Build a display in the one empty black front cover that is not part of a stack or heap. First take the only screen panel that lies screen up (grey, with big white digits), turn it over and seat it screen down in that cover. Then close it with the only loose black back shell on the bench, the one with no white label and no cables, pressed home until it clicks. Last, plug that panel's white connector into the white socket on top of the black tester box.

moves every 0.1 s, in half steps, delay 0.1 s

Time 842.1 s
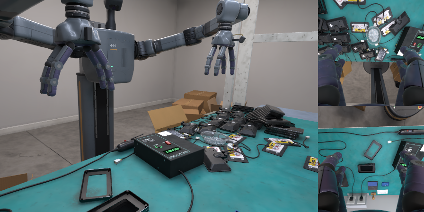C512 R448521389500600500566500575151t522413676i522587676m478587676r478413676e356473439 L574510482500600500434500425151t522588676i522412676m478412676r478588676e556461585

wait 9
Rt500501500i500499500m500499500r500501500 L496504501500498500500
Rt500509500i500491500m500491500r500509500 L479524503500484500500
Rt500512500i500488500m500488500r500512500 L461544505500470500500
Rt500511500i500489500m500489500r500511500 L453556507500466500500
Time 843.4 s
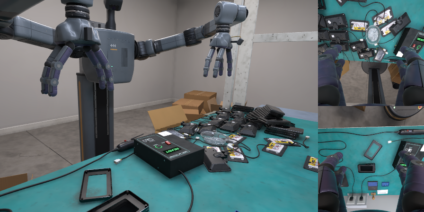C512 R448521389500600500566500575145t522418676i522582677m478582677r478418677e356473439 L571514482500600500440500420151t522588676i522412676m478412676r478588676e556462586

Rt500508499i500490499m500490499r500510499 L453556507500464500500
Rt500505500i500489500m500489500r500511500 L452556506500464503500
Rt500505500i500489500m500489500r500511500 L452554506500464503500
Rt500506500i500488500m500488500r500512500 L453556507500464500500
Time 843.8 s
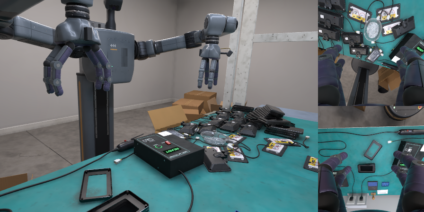C512 R448521389500600500566500575120t522429676i522568676m478568676r478432676e356473439 L561526484500600500464500407151t522588676i522412676m478412676r478588676e558466589

Rt500508500i500489500m500489500r500511500 L452554506500466500500
Rt500508500i500489500m500489500r500511500 L450554507499466501500
Rt500508500i500488500m500488500r500512500 L451556509500464503500e503510503
Rt500509500i500488498m500488498r500512498 L453556507501464501500
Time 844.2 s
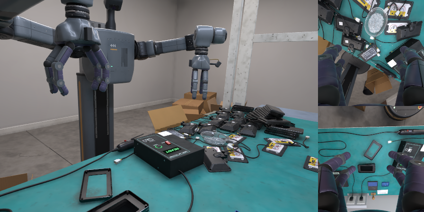C512 R448521389500600500566500575098t522438676i522555676m478555676r478445676e356473439 L550539485500600500491500400151t522588676i522412676m478412676r478588676e559469591

Rt500509500i500488493m500488493r500512493 L453554505500464500500
Rt500509500i500488486m500488486r500512486 L452556506499466501500
Rt500509500i500489483m500489483r500511483 L453556507499466501500
Rt500511493i500496492m500496492r500504492 L456556508500466500500
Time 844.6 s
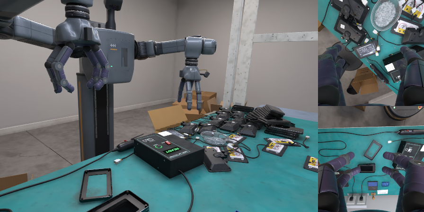C512 R448521389500600500566500575070t522449676i522538666m478538666r478462666e356473439 L539551486499600500518500402151t522588676i522412676m478412676r478588676e559472590

Rt500512488i500498494m500498494r500502494 L457558506501468501500
Rt500512483 L460560504501472501500
Rt500509493i500496497m500496497r500504497 L464562502499476501500
Rt500510501i500486494m500486494r500514494 L467564505499478501500e498514486
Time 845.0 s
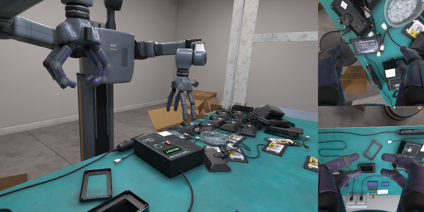C512 R448521389500600500566500575051t522464662i522534658m478534658r478466658e356473439 L530564487499600500540500409151t522588676i522412676m478412676r478588676e559476587

Rt500498503i500500499m500500499r500500499 L471560507500478500500e498514486
Rt500499494 L483536505500486500500
Ri500508502m500508502r500492502 L493512501
hold
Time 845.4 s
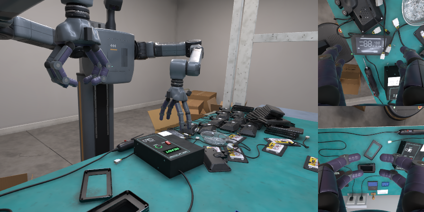C512 R448521389500600500566500575046t522466660i522532656m478532656r478468656e356473439 L525574488499600500552500415151t522588676i522412676m478412676r478588676e559479584

hold
L501530501
L500560500
L500568500
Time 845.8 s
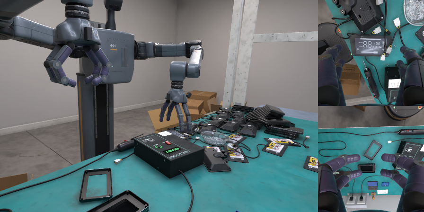C512 R447521389500600500566500575048t522466657i522534656m478534656r478466656e356473439 L525579488499600500552500414151t522588676i522412676m478412676r478588676e559480584

L503558500
L499544501
L499530501
L500524500
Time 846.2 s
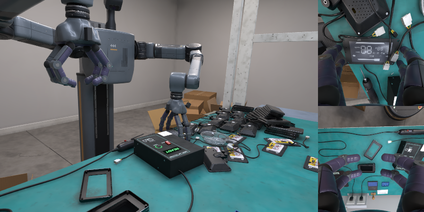C512 R448521389500600500566500575048t522466657i522534656m478534656r478466656e356473439 L525590488499600500552501414151t522588676i522412676m478412676r478588676e558486582

L500524500
L501522501
Li500502501
R503502497
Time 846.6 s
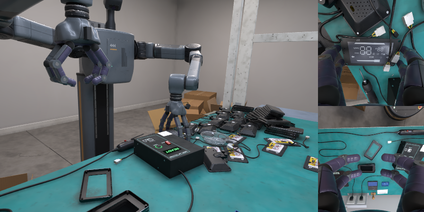C512 R447521389500600500566500575048t522466657i522534656m478534656r478466656e356473439 L525591488500600499552500414151t522587676i522411675m478412676r478587676e558487581

hold
Lt500496500i500507501r500496500
L500514503t500491500i500511501r500492500
L500508503t500494502i500511504m500510503r500491503
L500506503
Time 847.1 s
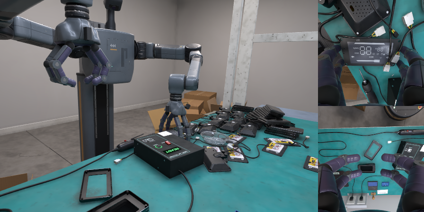C512 R447521389500600500566500575048t522466657i522534656m478534656r478466656e356473439 L525591487500600499552500414151t522585675i522412674m478412676r478585675e558487581

Lt500493503i500512504m500513503r500490503
Lt500492502i500513504m500513503r500489503
Lt500491502i500514504m500513503r500488503
Lt500492502i500514504m500512503r500488503
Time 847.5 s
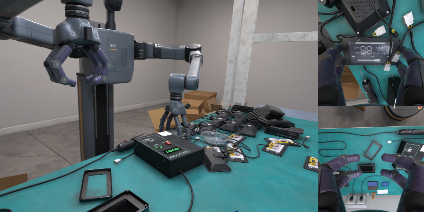C512 R447521389500600500566500575048t522466657i522534656m478534656r478466656e356473439 L525591488499600499552500414147t522582677i522416676m478418677r478582677e558487581

Lt500491502i500515504m500513503r500487503
Lt500490502i500517504m500515503r500485503
L503508503500500503500t500489502i500518504m500517503r500483503
R503494500496492493500 L503496503492504512500t500488502i500520503m500519503r500482503
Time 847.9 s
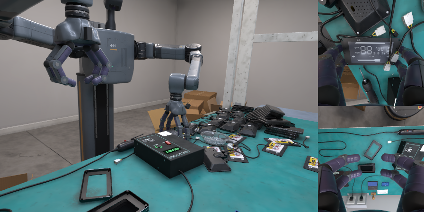C512 R447521389500600500566500575048t522466657i522534656m478534656r478466656e356473439 L525591488499600500552500414144t522581677i522417677m478419677r478581677e558487581

R503486500494482484500 L505482503486506526500t500487503i500521504m500520504r500480504
R503480503493478480500 L505472503481508533500t500486503i500523504m500522504r500478504
R501480504491478478500 L507468502481510533500t500484503i500524504m500523504r500476504
R503482503491478478500 L506474500484512533500i500525504m500525504r500475504
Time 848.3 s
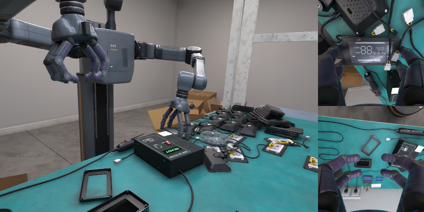C512 R449518389512599496556496583048t522466657i522534656m478534656r478466656e351476441 L525587488481598490547500412142t523581677i522420677m478422677r478578677e560490591

R503484500493478480500 L504482499484512533500t499482503i500526504m500524504r500478503
R503486500493478480500 L503486500485514535500t499481503i500528504m500525503r500476503
R501484501493478480500 L504488502487514533500t499480503i500529504m500527503r500475503e497528524
R501482501493478480500 L501486499486514532500t499479503i500531504m500528503r500473503
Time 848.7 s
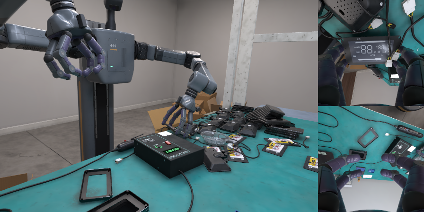C512 R450514389528596494540494591048t522466657i522534656m478534656r478466656e345482444 L525582487456588483538501407142t523581677i522420677m478423678r478576678e560497601

R503484500493478477500 L499486496487516530500t499477503i500532504m500529503r500471503
R503484500493478477500 L493486493490520531500t499476503i500533504m500530503r500470503
R503484500493478480500 L491486490493524531500t499475504i500535504m500532504r500468503
R503484500493478480500 L486480488494524527500t499474504i500536504m500534503r500467503
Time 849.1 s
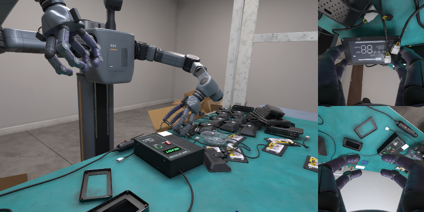C512 R451510389544590495523495597048t522466657i522534656m478534656r478466656e340487448 L524579486435574484524500403141t523581676i522420677m478423678r478576678e559504601

R503484500493478480500 L481468485494520524500t500473504i500538504m500535503r500466503
R503484500491478478500 L476448479486516515500t500472504i500539504m500537503r500464503
R500484500493478477500 L476428470478512506500t500471503i500541503m500538502r500462502
R501484501494478478500 L478414466475508499500t499470503i500542503m500540502r500461502
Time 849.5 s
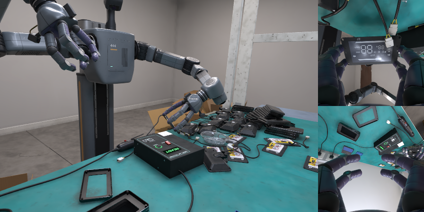C512 R452507389558581498506498600048t522466657i522534656m478534656r478466656e336491451 L519569482423563488510494401141t523581676i522421677m478423678r478575678e558508594

R503484500493478480500 L479408465469506495500t499469503i500544503m500541502r500460502
R504486499493478480500 L479408465466506495500t499468503i500545502m500542502r500458501
R503486500493478477500e495518507 L481412464465504494500t499467503i500547502m500544502r500457501e505478509
R503484500493478477500e497518505 L479418462464504492500t499466503i500548502m500545502r500455501
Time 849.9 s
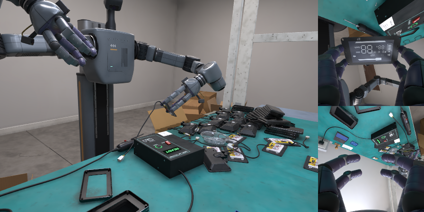C512 R453503389570572505489504599048t522466657i522534656m478534656r478466656e335493453 L515550474424562478504471404141t523581676i522421677m478423678r478575678e559504594

R504482499491478478500 L479428462465504494500t499465503i500549502m500547501r500454501
R504486499493478480500 L479442462465504494500t499464503i500551502m500548501r500452501
R506484500493480480500 L481454461464502492500t499463503i500552501m500550501r500451500
R506486500493480480500 L481462461462502494500t499462503i500554501m500551500r500450500
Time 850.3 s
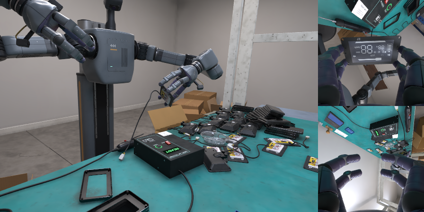C512 R454499389579560514473513596048t522466657i522534656m478534656r478466656e334495454 L510535465427558464499446416141t523581676i522421677m478424678r478575678e559502595

R503484500491478478500 L481466461463504495500t500461503i500555501m500553500r500448499
R504484499493478477500 L479468462465504494500
R506486497494478478500 L480468459464504492500
R504486499493478480500 L481470461462504494500
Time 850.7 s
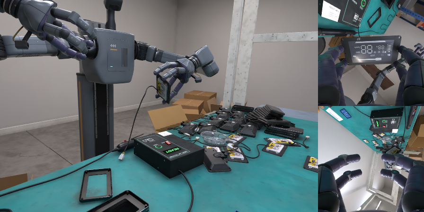C512 R456495390584548524461524589048t522466657i522534656m478534656r478466656e335495453 L506527455429551451493426434140t523581676i522421677m478424678r478575678e559505594

R506484500493478480500 L481468461462502494500
R506484500493478480500 L481468461462502494500
R504484499491478478500 L481468461464504492500
R506486497491478478500 L480470459464504492500
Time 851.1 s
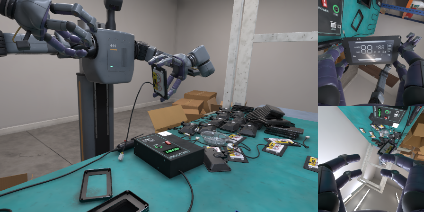C512 R457491390586537536451536579048t522466657i522534656m478534656r478466656e338491450 L502520446430539441486411457140t523581676i522421677m478424678r478575678e557510591

R507486499494478478500 L480470459462502494500
R507484499494478478500 L481470461462502494500e484530476
R507484499493478480500 L481470461464504492500
R507484499493478480500 L481468461464504492500
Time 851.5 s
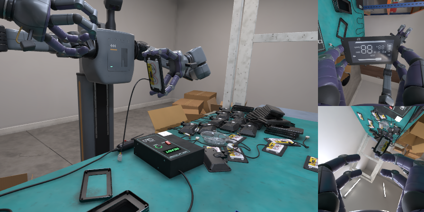C512 R458487390583525549445548568048t522466657i522534656m478534656r478466656e343486446 L498512437430526434479404484140t523581676i522421677m478424678r478575678e554516585

R507484499493480480500e534484478 L480470459463502495500e484522485
R507484499493480480500 L481470458463502495500e467540463
R508484503491476478500 L480468459464504492500
R525494515495484486500 L481472458464504492500
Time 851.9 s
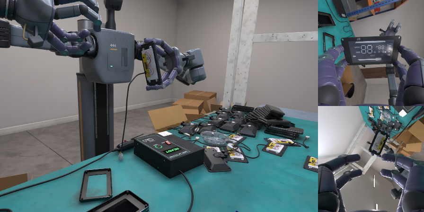C512 R459484390577516561443561556048t522466657i522534656m478534656r478466656e350482441 L493505428429511431474404512140t523581676i522421677m478424678r478575678e548523577

R539502532 L483470457462502494500
R545506541 L480470459462502494500
R545506541 L478466461464504492500
R545508538 L480468459465504494500
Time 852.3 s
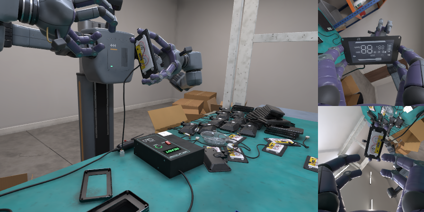C512 R467484397575514565443564552048t522466657i522534656m478534656r478466656e353481439 L489498418427496432469413539141t523581676i522421677m478424678r478575678e538531566

R543510536 L482470459465502494500
R529506523 L487482474478500496500
R509500510
hold
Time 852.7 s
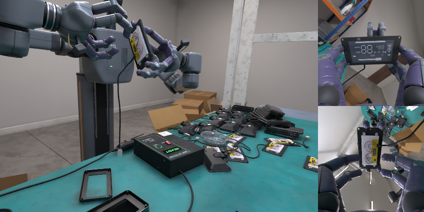C512 R475486403575514564443563552048t522466657i522534656m478534656r478466656e353482439 L486493411425486435466424556141t523581676i522421677m478424678r478575678e529533556

hold
hold
hold
hold
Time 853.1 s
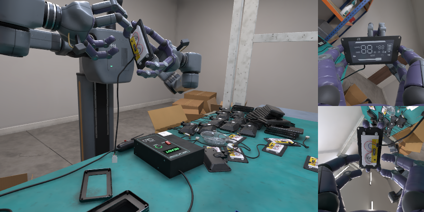C512 R475486403575514564443563553048t522466657i522534656m478534656r478466656e352482440 L486493411425486435466424555141t523581676i522421677m478424678r478575678e529533556

hold
hold
hold
hold
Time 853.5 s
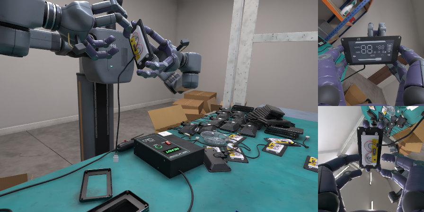C512 R474485403575514564443563553048t522466657i522534656m478534656r478466656e352482440 L486493411425486435466424555141t523581676i522421677m478424678r478575678e529533556

hold
hold
Lt499460503
hold
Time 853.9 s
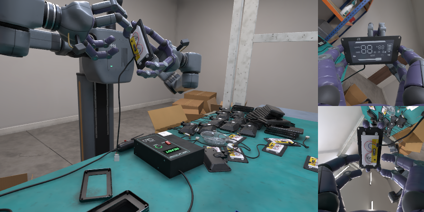C512 R474485403575514564443563553048t522466657i522534656m478534656r478466656e352482440 L486493411425486435466424555141t523581676i522421677m478424678r478575678e529533556

hold
hold
hold
hold
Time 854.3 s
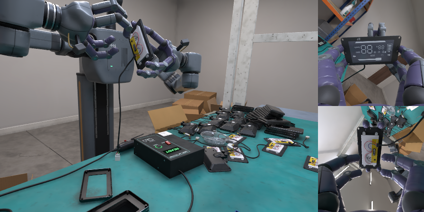C512 R474485403575514564443563553048t522466657i522534656m478534656r478466656e352482440 L486493411425486435466424555141t523581676i522421677m478424678r478575678e529533556

hold
hold
hold
hold
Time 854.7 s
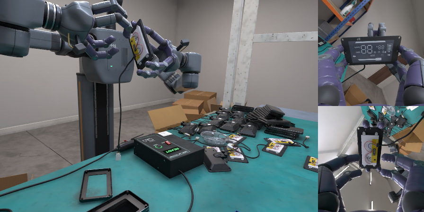C512 R474485403575514564443563553048t522466657i522534656m478534656r478466656e352482440 L486493411425486435466424555141t523581676i522421677m478424678r478575678e529533556

hold
hold
hold
hold
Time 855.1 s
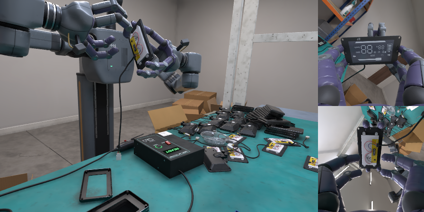C512 R474485403575514564443563553048t522466657i522534656m478534656r478466656e352482440 L486493411425486435466424555141t523581676i522421677m478424678r478575678e529533556

hold
hold
hold
hold
R522502515504500502500
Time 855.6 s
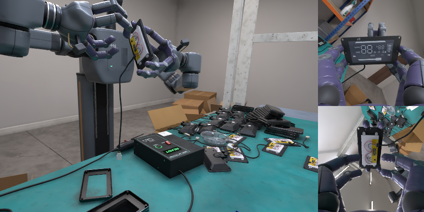C512 R474485403575514564443563553048t522466657i522534656m478534656r478466656e352482440 L486493411425486435466424555141t523581676i522421677m478424678r478575678e529533556

R541502531508500503500
R548504535507500502500
R539504529505502503500
R527502524504500502500
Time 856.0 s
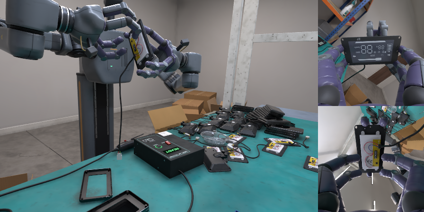C512 R481486408575512565442560555048t522466657i522534656m478534656r478466656e354482439 L486493411425486435466424555141t523581676i522421677m478424678r478575678e529533556

R516500515
R510502508
hold
hold
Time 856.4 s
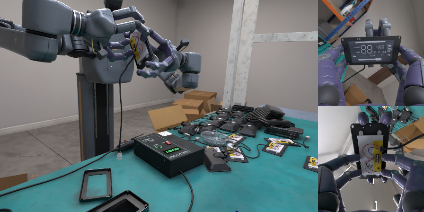C512 R486487411575512565442559556048t522466657i522534656m478534656r478466656e355481438 L486493411425486435466424555141t523581676i522421677m478424678r478575678e529533556

Ri500496499m500496499
Ri500495500m500495500
hold
Rt500501499i500499499m500499499r500501499
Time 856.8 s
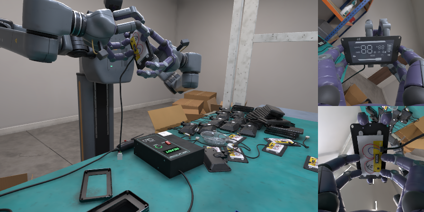C512 R486487411575512565442559556047t522466657i522532656m478532656r478466656e355481438 L486493411425486435466424555141t523581676i522421677m478424678r478575678e529534556

Rt500505498i500494497m500495497r500508497
Rt500509497i500489495m500490495r500513495
Rt500511496i500485494m500486494r500516494
Rr500514495
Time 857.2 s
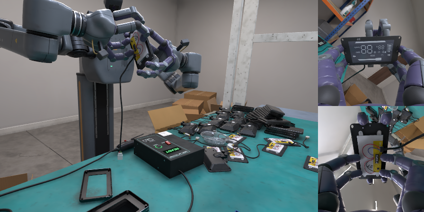C512 R486487411575512565442559556044t522467656i522531656m478530655r478468655e355481438 L486493411425486435466424555141t523581676i522421677m478424678r478575678e529533556

Rt500507497i500489496m500490497r500510497
Ri500489496m500489496r500511497
Rt500508497i500488495m500489496r500512496
Ri500487495m500488496
Rt500509496i500486494m500487495r500513495 Lt499470504i500541503m500540502r500461502
Lt500490502i500514503m500513502r500487502
Lt500501500i500499500m500499500r500501500
Lt500502500i500498500m500498500r500502500
Lt500503500i500497501m500497501r500503501
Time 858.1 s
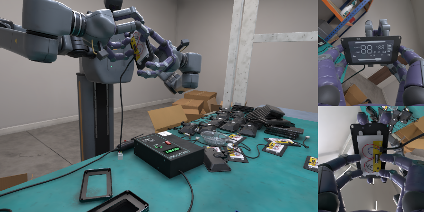C512 R486487411575512565442559556043t522468656i522530655m478529655r478468656e355482438 L486493411425486435466424556144t523582676i522419676m478421677r478577678e529534556

Lt500503500i500497501m500497501r500504501
Lt500506500i500497500m500495500r500508499
Lt499504500i500497499m500495499r500509498
Lt499501500r500506498
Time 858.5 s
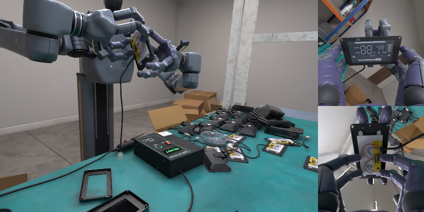C512 R486487412575512565442559556043t522468656i522530655m478529655r478468656e355481438 L486493411425486435466424556151t523588676i522415677m478416677r478583678e529533556

Lm500497499
L505500503
L519502515
R500498500499502501500 L537506532t500495500i500504500m500503500r500496500
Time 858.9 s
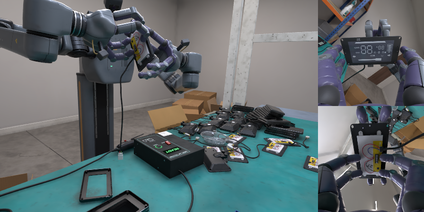C512 R486487411575512565442559556043t522468657i522530655m478529655r478468656e355481438 L487493412425486435466424555151t522587676i522413676m478413677r478587676e529533556

R503496495498512510500i500488495m500488495 L557512551t500488500i500512500m500511500r500488500
R505492488496522520500 L572516562t500488500i500512500
R507492483494528524500 L572516565499500499500t500491499i500511499m500510499r500490499
R505494482496528525500 L561518559497498497500t500494499i500511499m500509499r500490499
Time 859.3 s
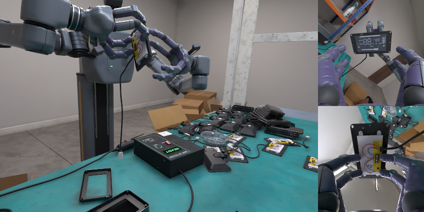C512 R487486409580520556443555561043t522468657i522530655m478529655r478468656e352482440 L500496423426486434466424555132t522576676i522425676m478424677r478576677e534536565

R505494482496528525500 L529526538498494491500t500495500i500511500m500510500r500489500
R507492481496528525500 L496532517498488489500t500495500i500513500m500511500r500488500
R507494481496528525500 L478532506496486487500t500493500i500513500m500511500r500488500
R507494481494528524500 L478534506497484484500t500492500i500512500m500511500r500488500e504514534
